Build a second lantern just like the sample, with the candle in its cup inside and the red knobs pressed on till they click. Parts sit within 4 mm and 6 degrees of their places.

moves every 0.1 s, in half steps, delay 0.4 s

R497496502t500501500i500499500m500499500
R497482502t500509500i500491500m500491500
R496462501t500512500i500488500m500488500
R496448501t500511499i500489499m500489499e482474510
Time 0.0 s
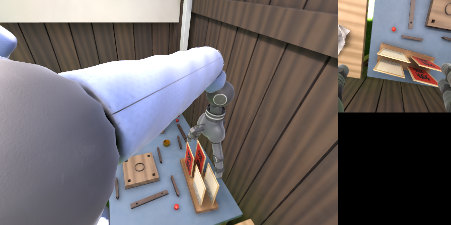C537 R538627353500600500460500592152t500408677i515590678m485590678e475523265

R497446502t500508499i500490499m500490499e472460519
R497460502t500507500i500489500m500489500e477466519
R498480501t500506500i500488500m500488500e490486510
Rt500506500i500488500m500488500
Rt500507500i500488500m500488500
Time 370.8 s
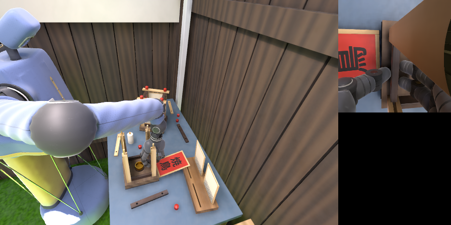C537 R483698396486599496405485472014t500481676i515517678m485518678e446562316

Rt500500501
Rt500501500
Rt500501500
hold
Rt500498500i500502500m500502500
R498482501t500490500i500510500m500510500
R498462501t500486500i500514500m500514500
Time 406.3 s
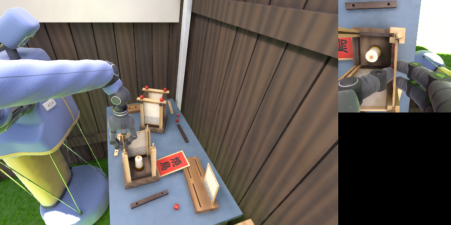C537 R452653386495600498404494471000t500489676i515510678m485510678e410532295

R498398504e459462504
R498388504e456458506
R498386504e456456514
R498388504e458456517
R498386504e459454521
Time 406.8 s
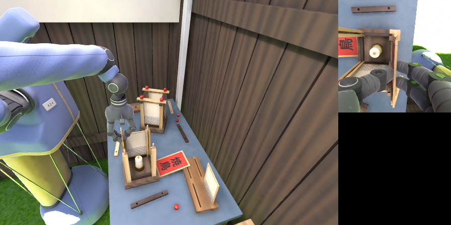C537 R452638386495600498404495471000t500489676i515510678m485510678e402525295

R501386504e462454526
R509392506e466450538
R540418516e474434572
R577446527e488424601
R599474534e524448601
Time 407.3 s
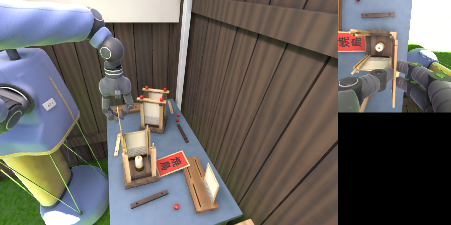C537 R451607386495600498404495471000t500489676i515510678m485510678e389512299

R602496534e554482577
R593520528e567506554
R575534521e563516534
R542536512
R513530508
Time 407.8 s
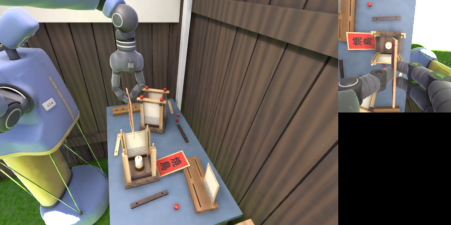C537 R466588391494600498405494471000t500489676i515510678m485511678e386496320

R498518504
hold
hold
hold
hold
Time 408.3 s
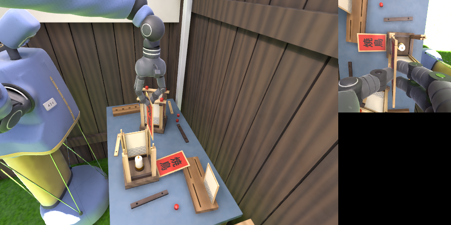C537 R483596395494600498405493471000t500489676i515510678m485511678e399498329

hold
hold
R497500502500502500500
R498502501
R498504501500502500500
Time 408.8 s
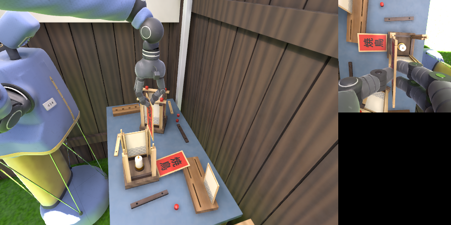C537 R483597395495600498404494471000t500489676i515510678m485511678e399498328

R498504501
R497506502
R497506502
R498506504
R498506504
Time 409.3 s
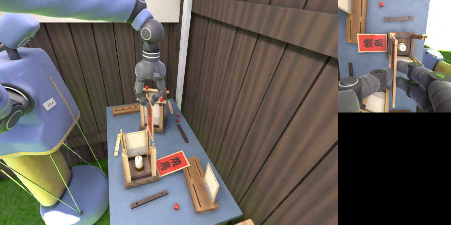C537 R483598395494600498404494472000t500489676i515510678m485511678e400499327

R497506502
R497506502
R497508502
R497508502
R498506504
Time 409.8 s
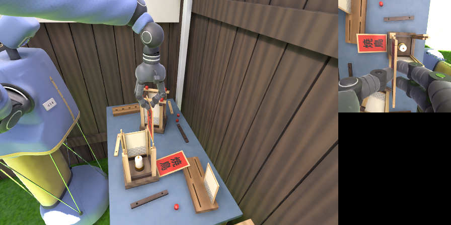C537 R483601395494600498404494473000t500489676i515510678m485511678e401500327

R498506504
R497508502
R498508501
R498506501
R497504502
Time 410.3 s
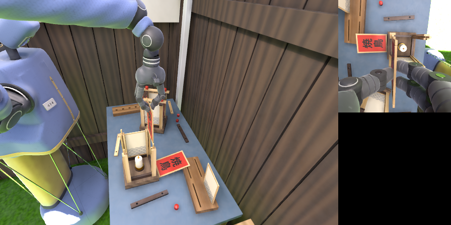C537 R483603395495600498404494472000t500489676i515510678m485511678e402501326

hold
hold
hold
R497498502
R497500502500502500500
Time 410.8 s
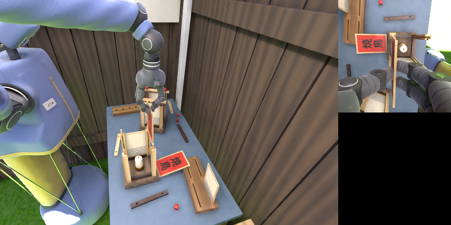C537 R483606395494600498404494472000t500489676i515510678m485511678e403503325

R497500502
R497502502
R497502502
R498502504
R498504504
R497506502
R497506502
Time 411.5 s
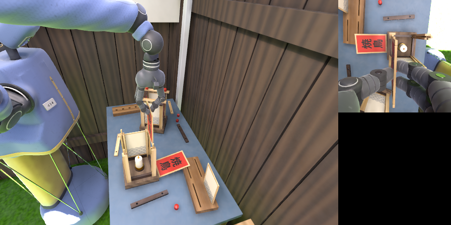C537 R482606395494600498404494473000t500489676i515510678m485511678e403503324

R497504502
R499502503
R499500503
hold
R497498502
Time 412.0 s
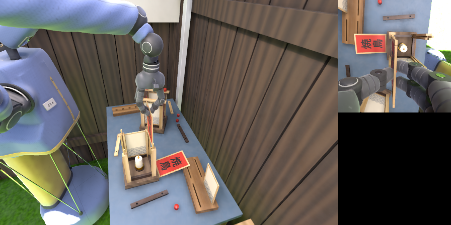C537 R482608395494600498404494473000t500489676i515510678m485511678e404504323

hold
R497506502e503502501
R497520502
R497536502
R497550502
R498558501
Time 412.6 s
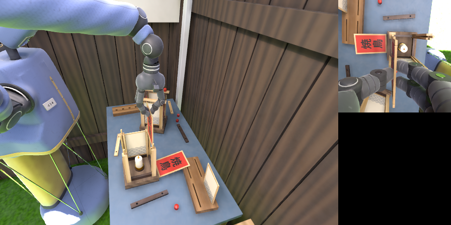C537 R482609395494600498404494473000t500489676i515510678m485511678e404504323

R497558502
R497558502e524526488
R498558504
R497560502e535544480
R497560502e543562468
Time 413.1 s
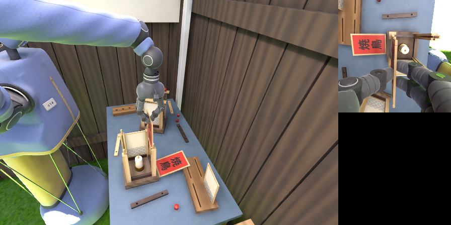C537 R482620395494600498404494473000t500489676i515510678m485511678e409509321

R498560501e538556474
R498560501
R497554502
R497546502
R497534502
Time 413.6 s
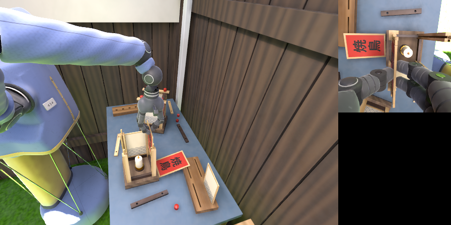C537 R482637395494600498404494473000t500489676i515510678m485511678e417519317

R497524502
R498512501
hold
hold
Rt500509497i500492497m500493498
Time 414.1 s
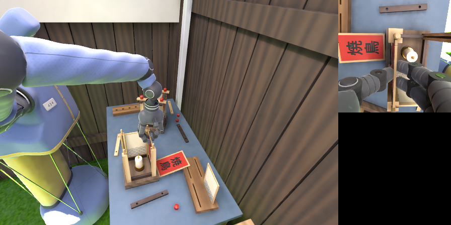C537 R482652395494600498404494473000t500489676i515510678m485511678e424528315

Rt500503499i500497499m500498499
Rt500499500i500501500m500501500
Rt500498500i500502500m500502500
Rt500497500i500503500m500503500
Rt500496500i500504500m500504500
Rt500493500i500508500m500507500
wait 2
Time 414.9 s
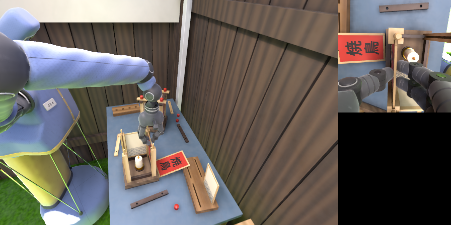C537 R482653395494600498404494473002t500487677i515511679m485512678e424529314

hold
hold
hold
R498476504t500499500i500501500m500501500
R499452503e483478504
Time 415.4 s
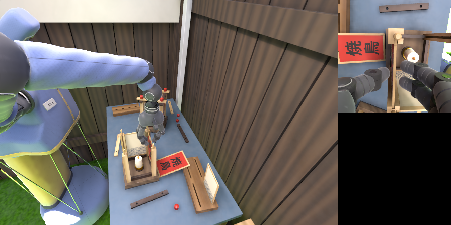C537 R482654395494600498404494473017t500480677i515519678m485519678e424529314

R504428499e473466507
R515416494e474466508
R546430478e488478511
R576456462500502500500e506492515
R592478453499504498500e518504519
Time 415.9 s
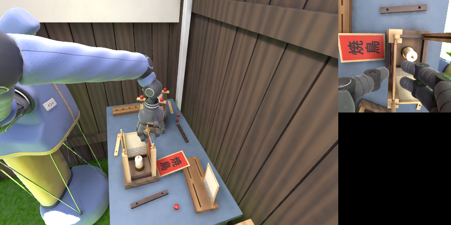C537 R483647395495600498404494473019t500479677i515520679m485520678e422526315

R594492449e525510522
R592500453499502498500e530516523
R592504453499504496500e536520524
R591512452e540524526
R591516452499502496500e543528531
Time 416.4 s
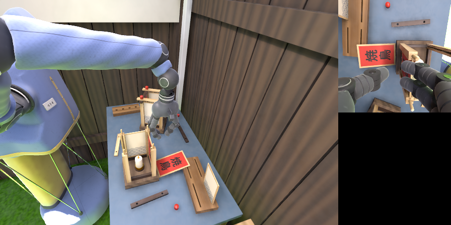C537 R500634386495600499403495475019t500478677i515521679m485521678e420521318

R592522453
R590524454498504497500
R588530456498504497500e557556526
R586536455499502496500e560570519
R581548456499502496500
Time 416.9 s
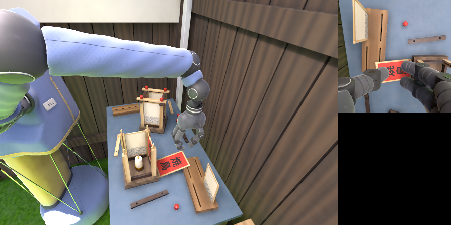C537 R526637372495600500403495477019t500478677i515521679m485521678e429525326

R570554461
R547550477498502497500
R525542490
R508524497
R500506500
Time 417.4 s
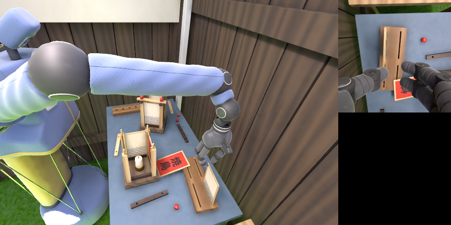C537 R550648360496600500402496480020t500478677i515521679m485521678e443539334

hold
R497498502
R497502502499500498500
R497512502e508524490
R496524501501502497500e511538478
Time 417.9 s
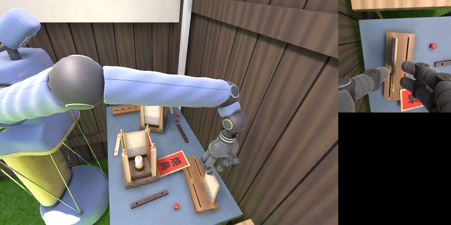C537 R555655357497600500402497480020t500478677i515521679m485521678e449546336

R497536499e512542479
R498540501499500498500
R497530502
R497518502
R497506502
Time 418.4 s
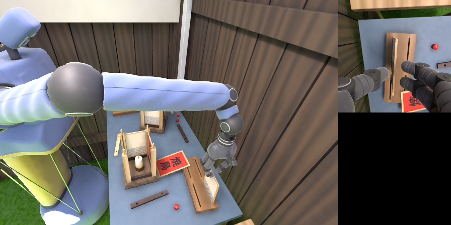C537 R555660357499600499402499481020t500478677i515521679m485521678e449550333

hold
hold
hold
Rt500506500i500494500m500495500
hold
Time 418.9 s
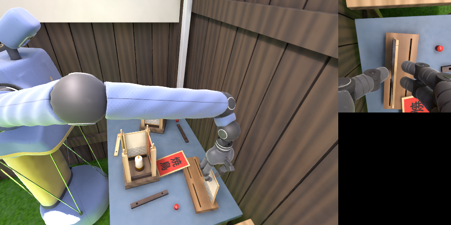C537 R555666357499600499402499481020t500478677i515521679m485521678e450554331

Rt500506500i500494500m500495500
Rt500506500i500494500m500495500
Rt500506500i500494500m500495500
Rt500506500i500494500m500495500
Rt500501500i500498499m500495500
Rt500502499i500497499m500499500
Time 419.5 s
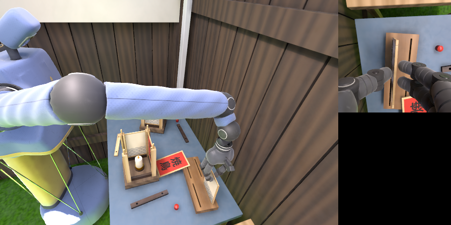C537 R555666357499600499402499481008t500485677i515515679m485516678e450554330

Rt500507497i500494497m500496498
Rt500512495i500491497m500494497
Rt500514494i500489496m500491496
hold
Ri500489495
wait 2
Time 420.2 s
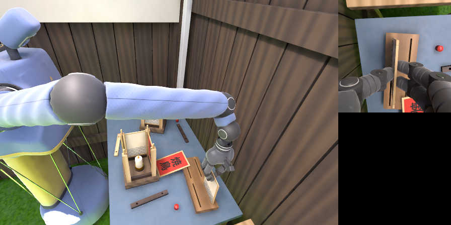C537 R555666357499600499402499481000t500489677i515511679m485511678e450554330

R497478502
R497460502
R498446504
R495440503500498500500
R483422504500492500500
R471406508500484500500
R455402512499476503500
R446406513499470503500
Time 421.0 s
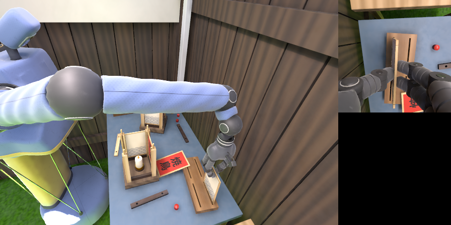C537 R555658357499600499402499481000t500489677i515510678m485511678e449551331

R440414515499466503500e457438501
R435420516499464503500
R434424517499464503500
R435430516499464503500
R435436516498464501500
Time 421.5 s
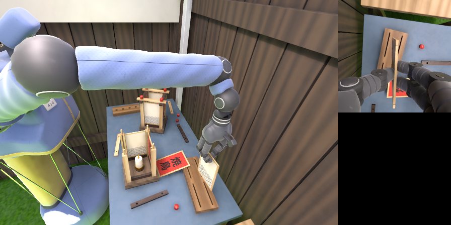C537 R545634359500600499408499461000t500489677i515510678m485511678e440536330

R434438517499464503500
R434440517499464503500
R435444516499464503500
R435448516499462503500
R437450517499462503500
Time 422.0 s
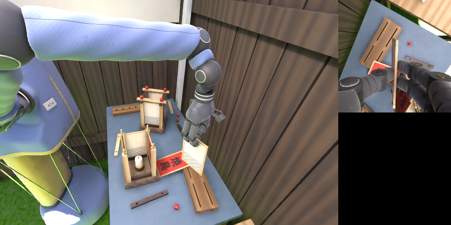C537 R528616363500600498426498432000t500489677i515510678m485511678e425519327

R435452518498464501500e452464497
R434454517498464501500e452466497
R435456516499464503500e452472494
R435460516499464503500
R435464516499464503500
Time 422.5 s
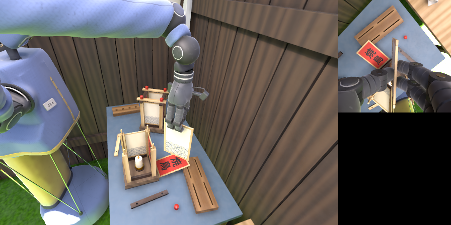C537 R510602367500600497454497411000t500489677i515510678m485511678e410508324

R435468516498464501500
R437472517498464501500
R435476518499464503500
R434486517499464503500e456488482
R435498516500464500500e460494477
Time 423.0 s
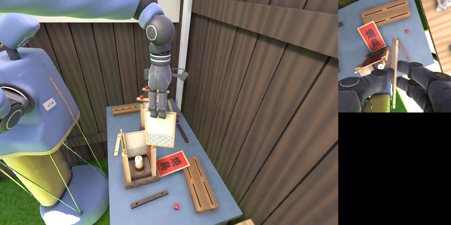C537 R493591370501600496487496401000t500489677i515510678m485511678e395500321

R444522514500470500500
R458542512500476500500
R476544507499486503500
R492530503
R498514504
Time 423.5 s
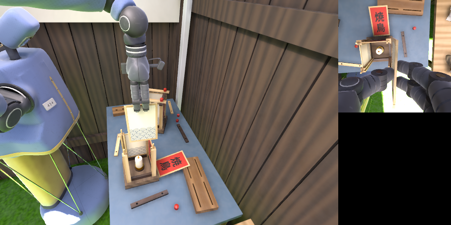C537 R476589374503600495521495402000t500489677i515510678m485511678e382495317

hold
hold
hold
hold
R497500502500502500500
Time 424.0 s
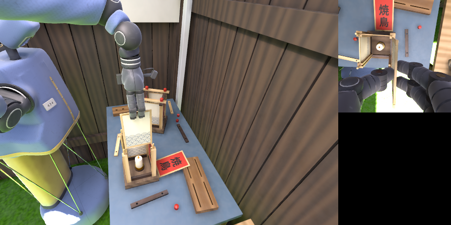C537 R472598375502600495530495405000t500489677i515510678m485511678e382499312

R495502503i500490496m500490496
R495504503500502500500
R497504502
R497506502500502500500
R497506502
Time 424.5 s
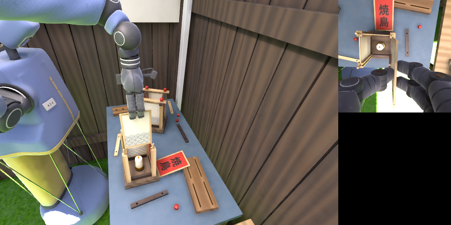C537 R472598375502600495529495404000t500489677i515510678m485511678e382499311

R497508502
R497508502
R498508504
R498506504
R497506502
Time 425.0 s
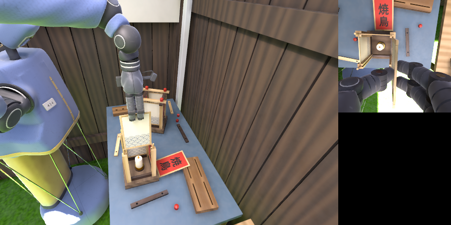C537 R471600375502600495527495404000t500489677i515510679m485511678e383500310

R497508502e510518483
R497508502e517524479
R498508501e520524479
R499508503
R498506504
